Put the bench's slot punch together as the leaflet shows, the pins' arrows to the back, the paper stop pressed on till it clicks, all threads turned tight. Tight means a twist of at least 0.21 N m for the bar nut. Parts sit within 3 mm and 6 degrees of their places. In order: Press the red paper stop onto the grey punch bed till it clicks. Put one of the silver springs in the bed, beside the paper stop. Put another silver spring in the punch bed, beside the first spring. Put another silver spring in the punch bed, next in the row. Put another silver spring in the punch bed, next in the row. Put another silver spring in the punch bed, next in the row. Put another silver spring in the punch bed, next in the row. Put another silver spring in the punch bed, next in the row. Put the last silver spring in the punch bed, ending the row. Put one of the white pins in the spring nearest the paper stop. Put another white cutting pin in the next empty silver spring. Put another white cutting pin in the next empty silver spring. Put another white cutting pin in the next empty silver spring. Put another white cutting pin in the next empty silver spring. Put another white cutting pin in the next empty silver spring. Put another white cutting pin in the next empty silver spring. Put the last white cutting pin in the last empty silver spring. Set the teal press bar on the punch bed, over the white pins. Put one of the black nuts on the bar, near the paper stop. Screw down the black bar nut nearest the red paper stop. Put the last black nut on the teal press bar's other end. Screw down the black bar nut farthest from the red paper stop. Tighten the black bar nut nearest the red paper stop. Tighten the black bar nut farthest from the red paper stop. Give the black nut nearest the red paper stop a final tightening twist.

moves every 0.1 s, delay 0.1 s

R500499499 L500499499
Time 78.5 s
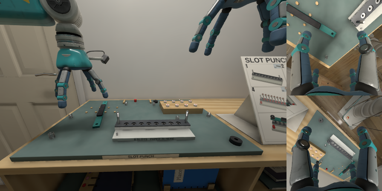C518 R544490305500600500400500502126t500427623i572500623m500572623r428500623e597412262 L452522323500600499600500498126t500573623i573500623m500427623r427500623e389474289 E501518

R500496499 L500495499
R500488499e507499504 L500488499e501494500
R500479498e512496507 L500480499e501488499
R500476499e512493508 L501476499e501484499
R500478499e511494509 L500477499e501484499
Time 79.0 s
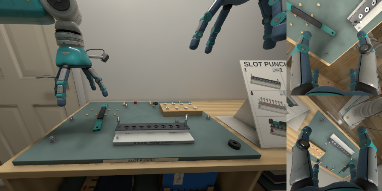C518 R544489305500600500400500502126t500427623i572500623m500572623r428500623e600417265 L452521323500600499600500498126t500573623i573500623m500427623r427500623e389475289 E501518

R499482499e511496511 L499482499e500485499
R500491499e510504511
Re506507507
hold
hold
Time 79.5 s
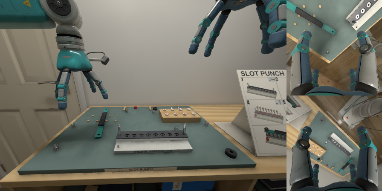C518 R545491305500600500400500503126t500427623i572500623m500572623r428500623e604423269 L452523323500600499600500498126t500573623i573500623m500427623r427500623e389477289 E501518

L500497499
L500497499
L500489499
L500477499
L500464499
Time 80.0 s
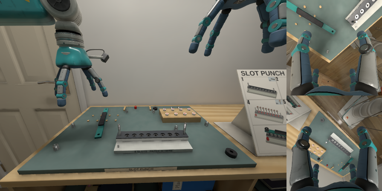C518 R544491305500600500400500503126t500427623i572500623m500572623r428500623e604423268 L452518323500600499600500498126t500573623i573500623m500427623r427500623e389475289 E501518

L500455499e503470500
L500453499e503463498
L500455498e503463496
L500464498e503472496
L500473499e504478497
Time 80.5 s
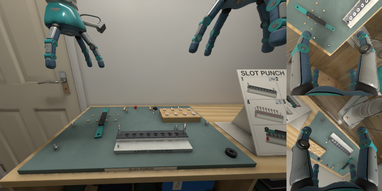C517 R544490305500600500400500503126t500427623i572500623m500572623r428500623e604423269 L452496323500600499600500498126t500573623i573500623m500427623r427500623e391458288 E501518

L500484499e502487498
L500493499
hold
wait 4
L500498498
hold
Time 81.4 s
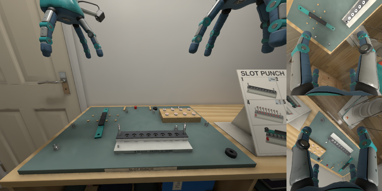C518 R544491305500600500400500503126t500427623i572500623m500572623r428500623e604423269 L452493323500600499600500498126t500573623i573500623m500427623r427500623e391455287 E501518

hold
hold
B500500499
B500500495
B500500489
B500500481
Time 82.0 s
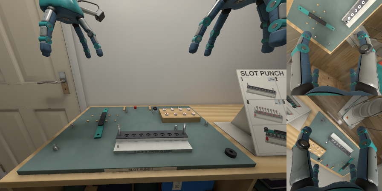C518 R544491305500600500400500503126t500427623i572500623m500572623r428500623e604423268 L452492322500600499600500498126t500573623i573500623m500427623r427500623e391454287 E501518

R500498498 B500499474
L501498499 B500498468
B500497462
R501499500 B500496457
L501499500 B500495451
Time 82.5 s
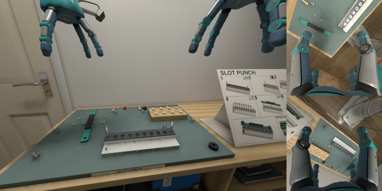C517 R545491305500600500400500503126t500427623i572500623m500572623r428500623e604423269 L452492323500600499600500498126t500573623i573500623m500427623r427500623e392455288 E501518

B500493447
B500492441
B500490438
R501499499 B501488432
B501485428
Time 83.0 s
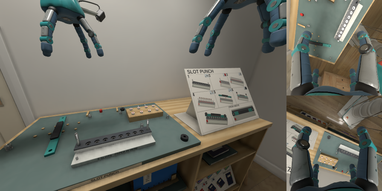C517 R545491305500600500400500503126t500427623i572500623m500572623r428500623e605423269 L452492323500600499600500498126t500573623i573500623m500427623r427500623e392455288 E501518

L502499500 B502483427
B503481422
B503478421
B504476424
B504473424
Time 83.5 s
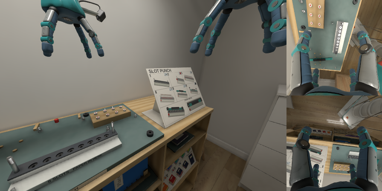C518 R545491305500600500400500503126t500427623i572500623m500572623r428500623e603423271 L453492323500600499600500498126t500573623i573500623m500427623r427500623e390455284 E501518

B504470428
B504468429
B505467428
B505466430
B504463436
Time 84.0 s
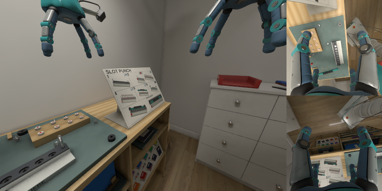C517 R545491305500600500400500503126t500427623i572500623m500572623r428500623e605423268 L453492323500600499600500498126t500573623i573500623m500427623r427500623e392455288 E501518

B502461440
B501457445
B501454447
B501452449
B500450453
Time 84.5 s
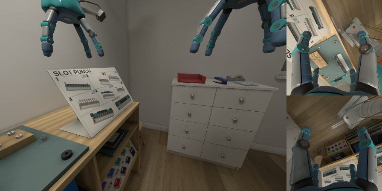C517 R545491305500600500400500503126t500427623i572500623m500572623r428500623e605423268 L453492323500600499600500498126t500573623i573500623m500427623r427500623e392455288 E501518

B499447456
B499445462
B499443468
B498441473
B498439478
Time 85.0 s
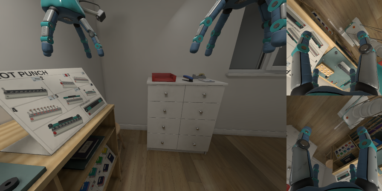C518 R545491305500600500400500503126t500427623i572500623m500572623r428500623e605423268 L453492323500600499600500498126t500573623i573500623m500427623r427500623e392455288 E501518

B498437484
L500499499 B497435489
B496434493
B496435480
B497436465
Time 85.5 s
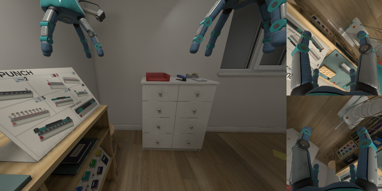C517 R545491305501600500400501503126t500427623i572500623m500572623r428500623e605423269 L452492323500600499600500498126t500573623i573500623m500427623r427500623e392455288 E501518

hold
B507435501
B519435509
R498498499 B533435519
L501499502 B545435521
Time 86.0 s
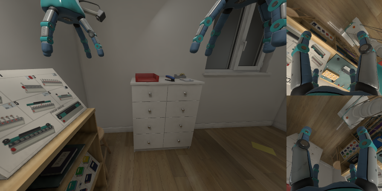C517 R545490305500600501400500503126t500427623i572500623m500572623r428500623e605423269 L452492323500600499600500498126t500573623i573500623m500427623r427500623e392455289 E501518

B554436521
R499499502 B562437521
L499499499 B566438522
B565439522
B562440522
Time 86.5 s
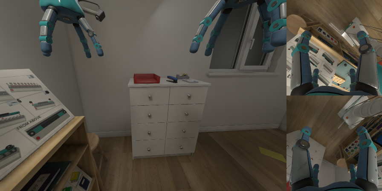C518 R545491305500600500400500503126t500427623i572500623m500572623r428500623e605423268 L452492322500600499600500498126t500573623i573500623m500427623r427500623e392454287 E501518

B556441523
B545442523
B534442524
B520442524
R499498497 B510442527
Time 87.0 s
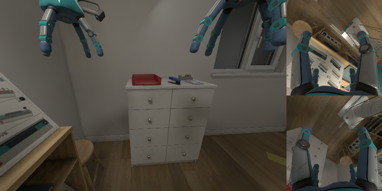C518 R545491305500600500400500503126t500427623i572500623m500572623r428500623e605423267 L452492322500600498600500498126t500573623i573500623m500427623r427500623e392454287 E501518

B506442532
B503444527
B502445521
B502447519
B503447535
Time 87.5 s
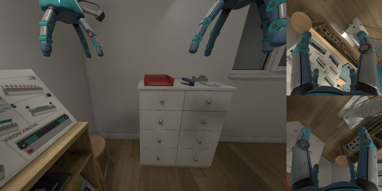C518 R545491305500600500400500503126t500427623i572500623m500572623r428500623e604423268 L452492322500600499600500498126t500573623i573500623m500427623r427500623e392455287 E501518

B502447554
L497499498 B500449564
R497499499500499500500 L497499499 B498452559
B497455549
R503499500 B497457562
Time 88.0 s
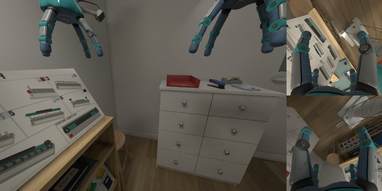C517 R544491305500600500400500502126t500427623i572500623m500572623r428500623e604423269 L452492322500600499600500498126t500573623i573500623m500427623r427500623e391455288 E501518

B497458577
L496500500 B495460585
R498498499 B494464581
B494470565
B495473564
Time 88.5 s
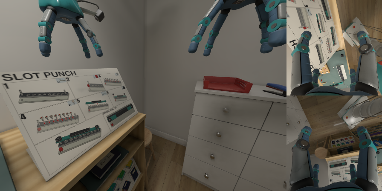C517 R544490306500600501400500502126t500427623i572500623m500572623r428500623e604424269 L452492322500600499600500498126t500573623i573500623m500427623r427500623e391455288 E501518

R501500501 B496475575
L497499500 B496477578
B496480571
B497483564
B498486562
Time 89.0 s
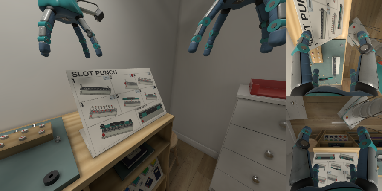C517 R544490305500600500400500502126t500427623i572500623m500572623r428500623e604424269 L452492322500600499600500498126t500573623i573500623m500427623r427500623e391455288 E501518

B499487561
B500489556
B500491547
B501493539
L501499500 B501494531
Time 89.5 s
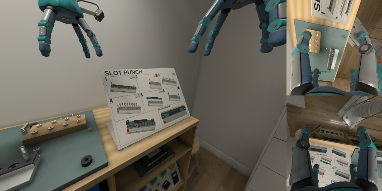C517 R544491306500600500400500502126t500427623i572500623m500572623r428500623e604423269 L452492322500600499600500498126t500573623i573500623m500427623r427500623e391455287 E501518

B501495524
B501496513
R501498497500501500500 L501498499
hold
L500498499
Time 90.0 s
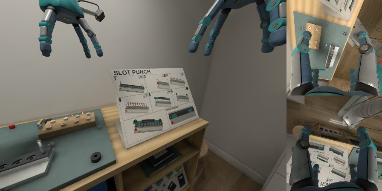C517 R544490305500600500400500503126t500427623i572500623m500572623r428500623e604423269 L452492323500600499600500498126t500573623i573500623m500427623r427500623e391455288 E501518

hold
R500499500
hold
hold
hold
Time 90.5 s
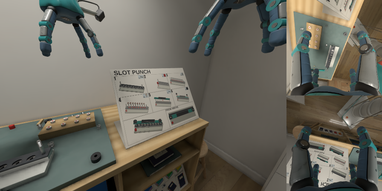C518 R544491305500600500400500503126t500427623i572500623m500572623r428500623e604423269 L452492322500600499600500498126t500573623i573500623m500427623r427500623e391454287 E501518

B500500500 E506501
E527505
E558511
E593517
E619522
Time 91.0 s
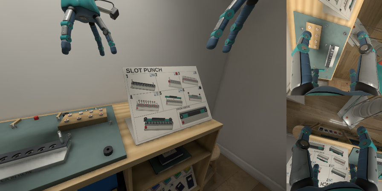C520 R558490295500600500402500522126t500427623i572500623m500572623r428500623e610423248 L471491330500600499598500478126t500573623i573500623m500427623r427500623e405454308 E512520

L501499500 E634525
R500498498 E633525
E617523
E589517
E553510
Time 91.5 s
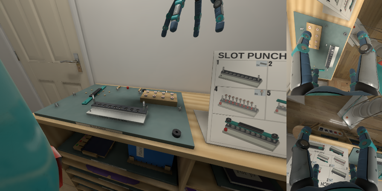C527 R587487246500600500436500577126t500427623i572500623m500572623r428500623e598420177 L539489327499600499564500423126t500573623i573500623m500427623r427500623e472451349 E550527

hold
hold
hold
hold
hold
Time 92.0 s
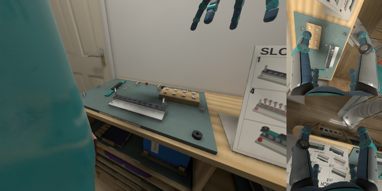C528 R588487238500600500443500582126t500427623i572500623m500572623r428500623e593420168 L547489323499600499557500418126t500573623i573500623m500427623r427500623e483451351 E555528

hold
L494500509500497500500t500495500i495500500m500505500r505500500
L489501519500494500500t500488500i488500500m500512500r512500500
L484502528500490500500t500488500i488500500m500512500r512500500
R499499500 L481503533500487500500t500490500i489500500m500511500r511500500
